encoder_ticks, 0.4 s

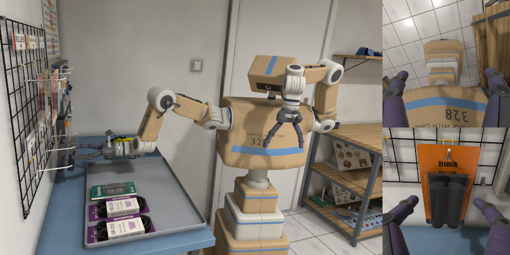R joints 139 51 133 108 -51 -72 -32, 171 -849 154, 21 -98 0, -98 -21 0, 93, tips 0 -55 146, 0 55 147. L joints 160 -16 -111 81 -50 68 -69, 281 -42 238, 0 0 -100, 0 -100 0, 126, tips 0 75 146, 0 -74 147. Torso joints 383. Base. Camera 1189 -555 566, -95 15 -28, 13 99 7
3632,2625,3567,3272,1466,1224,1679,93,0,-55,146,0,55,147,3867,1862,786,2967,1480,2824,1265,126,0,75,146,0,-74,147,383,0,0,2048

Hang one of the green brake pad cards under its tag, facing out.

3795,2685,3590,3362,1263,1169,1705,93,0,-56,146,0,54,147,3867,1863,786,2967,1480,2824,1265,126,0,75,146,0,-74,147,383,0,0,2048
